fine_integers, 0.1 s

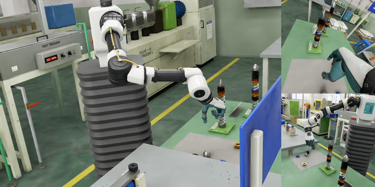R 390 -469 139, -8 22 -97, 93 38 0, 30, tips 15 15 124, 15 78 125, 6 44 74, -10 41 66, -21 40 59. Base. Camera 38 -1714 728, 4 94 -33, 99 -8 -11
39044,-46904,13930,-16409,-24412,-1993,3044,1453,1541,12397,1506,7800,12543,585,4370,7404,-971,4053,6602,-2097,3954,5926,0,0,0

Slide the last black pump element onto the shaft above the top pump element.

35768,-50707,11036,-15392,-25444,-1441,3051,1466,1464,12398,1495,7836,12543,577,4394,7357,-973,4054,6605,-2072,3950,5927,0,-8,1
